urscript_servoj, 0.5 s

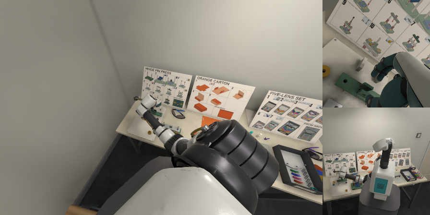R joints 16 7 78 -25 -75 62, 498 -373 79, 0 0 -100, 50 -87 0, 36, tips 14 21 124, 24 73 125, 6 73 125, -10 40 66, -21 39 60. Torso joints 454. Base. Head -41 51. Camera 49 -54 763, 47 -42 -78, -66 -75 0
servoj([0.2860, 0.1268, 1.3530, -0.4392, -1.3105, 1.0773])
rq_move(158)
set_thumb([0.014, 0.021, 0.124])
set_index([0.024, 0.073, 0.125])
set_middle([0.006, 0.073, 0.125])
set_ring([-0.010, 0.040, 0.066])
set_little([-0.021, 0.039, 0.060])
set_torso([0.454])
set_base([0.000, 0.000, 0.0000])
set_head([-0.7227, 0.8882])

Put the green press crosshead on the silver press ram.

servoj([0.2836, 0.1262, 1.3509, -0.4408, -1.3059, 1.0804])
set_thumb([0.015, 0.021, 0.124])
set_middle([0.006, 0.072, 0.125])
